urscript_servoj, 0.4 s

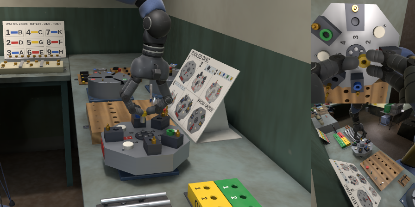R joints 8 131 -30 100 -70 40 -62, 412 -823 983, -10 7 -99, -88 45 12, 11, tips 0 -18 158, 15 14 160, -15 17 161. Torso joints 497. Camera -167 -1609 1356, 59 74 -33, 79 -61 3
servoj([0.1361, 2.2866, -0.5172, 1.7517, -1.2274, 0.7050, -1.0822])
rq_move(236)
set_thumb([0.000, -0.018, 0.158])
set_index([0.015, 0.014, 0.160])
set_middle([-0.015, 0.017, 0.161])
set_torso([0.497])

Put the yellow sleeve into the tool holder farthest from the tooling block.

servoj([0.1059, 2.2659, -0.5912, 1.6331, -1.2088, 0.7118, -1.1889])
rq_move(255)
set_thumb([0.000, -0.009, 0.154])
set_index([0.015, 0.007, 0.156])
set_middle([-0.015, 0.007, 0.155])
